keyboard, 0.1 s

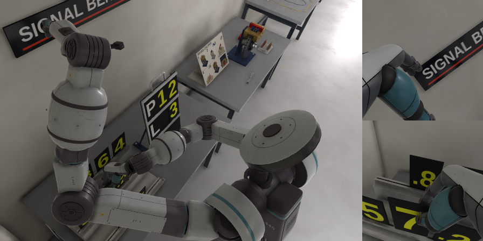R -219 1251 583, -25 91 -35, -83 -1 56, 0, tips 21 47 153, 30 66 154, 6 67 154. L -306 549 703, -34 87 36, 59 49 -64, 119, tips 21 14 152, 30 -130 154, 6 -130 154. Camera 1511, 9 77 63, 99 -11 0

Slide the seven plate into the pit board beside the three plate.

R> d18 r7 w8
